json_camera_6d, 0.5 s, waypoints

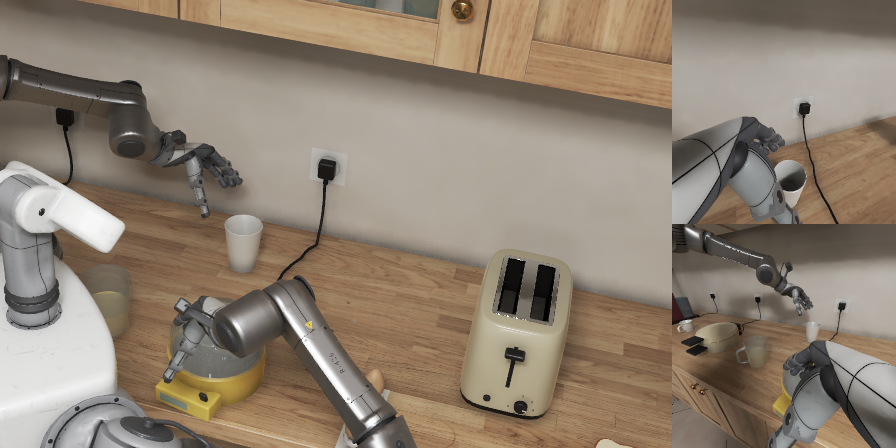R -255 195 1614, -64 60 49, 11 -55 83, 104, tips 9 -10 133, 25 112 135, 7 113 135, -12 115 131. L -224 -57 1979, 48 82 32, -33 51 -79, 104, tips 9 10 133, 25 -112 135, 7 -112 135, -11 -113 131. Camera 2172, 8 -83 -55
{"right": {"position": [-0.255, 0.195, 1.614], "rotation": [-0.764, -0.579, -0.284, 0.112, -0.553, 0.825], "gripper": 0.104, "thumb": [0.009, -0.010, 0.133], "index": [0.025, 0.112, 0.135], "middle": [0.007, 0.113, 0.135], "ring": [-0.012, 0.115, 0.131]}, "left": {"position": [-0.224, -0.057, 1.979], "rotation": [0.812, -0.273, -0.516, -0.334, 0.508, -0.794], "gripper": 0.104, "thumb": [0.009, 0.010, 0.133], "index": [0.025, -0.112, 0.135], "middle": [0.007, -0.112, 0.135], "ring": [-0.011, -0.113, 0.131]}}

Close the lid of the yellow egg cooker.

{"right": {"position": [-0.221, 0.152, 1.545], "rotation": [-0.764, -0.579, -0.285, 0.109, -0.551, 0.827], "gripper": 0.104, "thumb": [0.009, -0.010, 0.133], "index": [0.025, 0.112, 0.135], "middle": [0.007, 0.113, 0.135], "ring": [-0.011, 0.113, 0.131]}, "left": {"position": [-0.224, -0.057, 1.979], "rotation": [0.812, -0.273, -0.516, -0.333, 0.508, -0.794], "gripper": 0.104, "thumb": [0.009, 0.010, 0.133], "index": [0.025, -0.112, 0.135], "middle": [0.007, -0.112, 0.135], "ring": [-0.011, -0.114, 0.131]}}
